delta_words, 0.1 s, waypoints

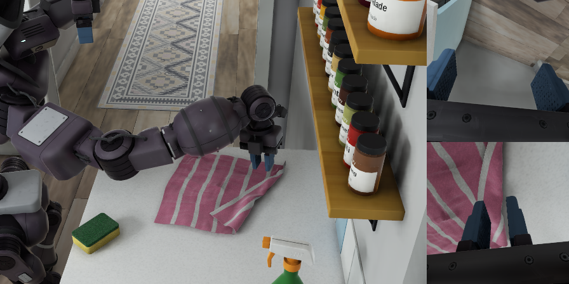R 132 900 1138, 13 99 -4, 90 -13 -41, 23. L -359 721 1512, 0 100 0, -20 0 98, 94. Camera 990, 0 59 81, 100 -1 0

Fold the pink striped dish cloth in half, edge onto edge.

R left 50 up 3 near 54 tipaway 1 cw 10 tipleft 3 L near 1 tipaway 0
